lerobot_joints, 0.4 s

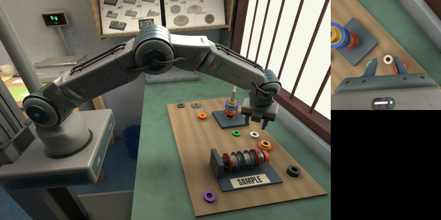R joints 10 61 17 59 3 49 -60, 779 39 75, 21 29 -93, 81 -58 1, 50. Torso joints 512. Base. Camera 415 -494 521, 1 84 -54, 100 -6 -7
{"j1.pos": 10.3, "j2.pos": 60.8, "j3.pos": 17.3, "j4.pos": 59.5, "j5.pos": 2.9, "j6.pos": 49.0, "j7.pos": -59.5, "grip.pos": 45, "t1.pos": 512.5, "forward.pos": 0.0, "left.pos": 0.0, "turn_left.pos": 0.0}

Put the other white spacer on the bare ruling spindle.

{"j1.pos": 10.7, "j2.pos": 63.6, "j3.pos": 17.8, "j4.pos": 55.3, "j5.pos": 2.1, "j6.pos": 52.1, "j7.pos": -62.7, "grip.pos": 45, "t1.pos": 512.5, "forward.pos": 0.1, "left.pos": 0.0, "turn_left.pos": 0.0}
